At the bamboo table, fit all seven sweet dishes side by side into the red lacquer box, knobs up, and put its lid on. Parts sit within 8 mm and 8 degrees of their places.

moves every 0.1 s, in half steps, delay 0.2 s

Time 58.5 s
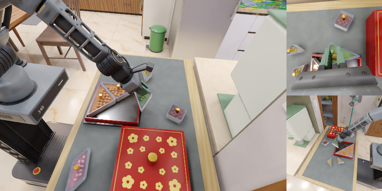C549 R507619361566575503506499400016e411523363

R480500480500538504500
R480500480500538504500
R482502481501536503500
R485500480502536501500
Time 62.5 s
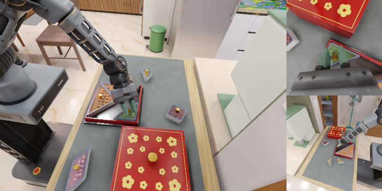C549 R492633344531576444413500451026e420531369

R514452548500494500500
R525464578502490501500
R532478597502490501500
R532486601502488501504
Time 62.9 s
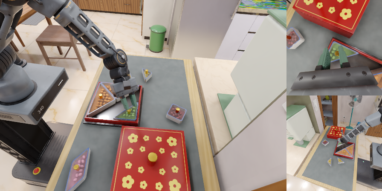C549 R493626349532576444414500449026e417528371

R532494601502488501500
R530498600502488501500
R530500600501488503500
R532500601504488502500
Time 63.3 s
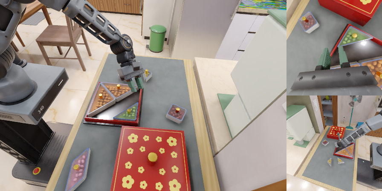C549 R499623367536577448418500443026e418530379

R532500601504488502500
R532500601502488501500
R531502603502488501500
R529506598502488501500
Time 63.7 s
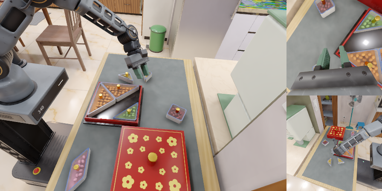C549 R505623389539579452423500436030e421536388

R523514573502492501500
R516518548502494501500
R508512521
R502504505
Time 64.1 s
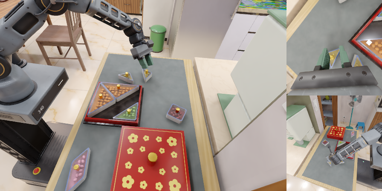C549 R512624412542580456429499430030e425545397

R500500500
hold
R500502500
R500512500
R500526500
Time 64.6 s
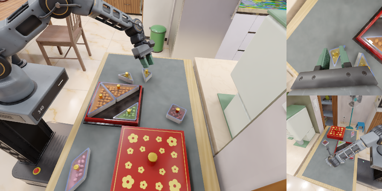C549 R513626415542580457430499429030e426548399

R500538500
R501542498500500500470
R501534498
R500520500
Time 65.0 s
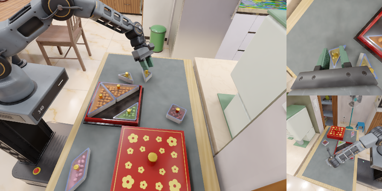C549 R513631415542580457430500429030e427550399

R500508500
hold
hold
hold
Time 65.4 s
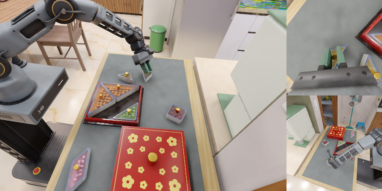C549 R513636415543580457430500429017e428553400

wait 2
R498476499
R495450496500498500500
R482430477500488500500
R468428453500476500500
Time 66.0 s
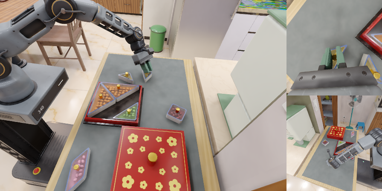C549 R513636414542580458430500429015e428552400

R457442438500466500500
R452462431500462500500
R450478430500462500500
R449484432499464502500
